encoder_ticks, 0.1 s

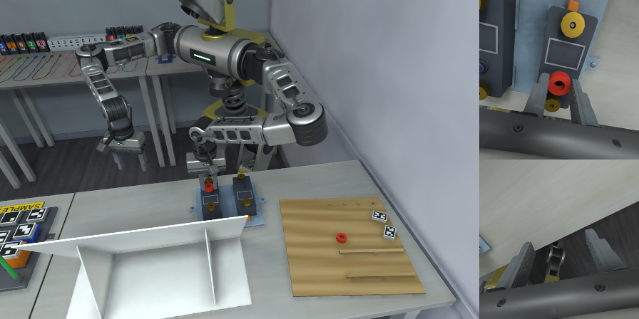R joints 90 16 -99 90 -90 81 -140, 440 -20 132, 0 0 -100, 55 -84 0, 68. L joints 87 57 -108 129 75 -75 123, 321 200 90, 0 0 -100, 74 -67 0, 27. Torso joints 438. Base. Camera 790 744 772, -58 -51 -63, -65 76 -2
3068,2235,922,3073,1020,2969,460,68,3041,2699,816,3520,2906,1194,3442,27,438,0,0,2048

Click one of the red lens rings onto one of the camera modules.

3068,2235,922,3073,1019,2969,461,68,3031,2689,813,3530,2892,1196,3464,15,438,0,0,2048
